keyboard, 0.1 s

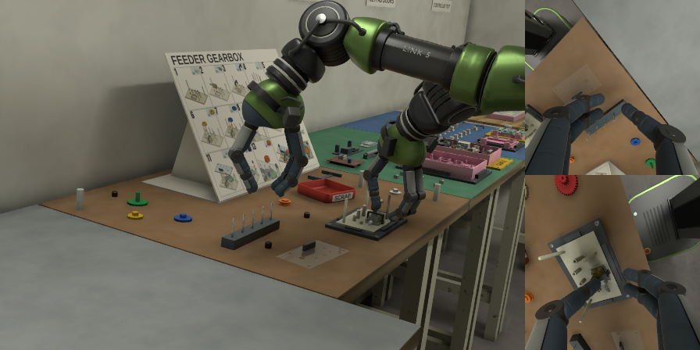R 252 345 1194, -7 99 9, 66 11 -74, 31, tips 0 -25 145, 12 23 147, -12 22 146. L 29 271 1013, -1 100 0, -97 -1 -24, 23, tips 0 21 145, 12 -19 147, -12 -20 147. Base. Camera 391, 2 25 97, 100 -9 0

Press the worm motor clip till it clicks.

R> f1 x1 L> x1
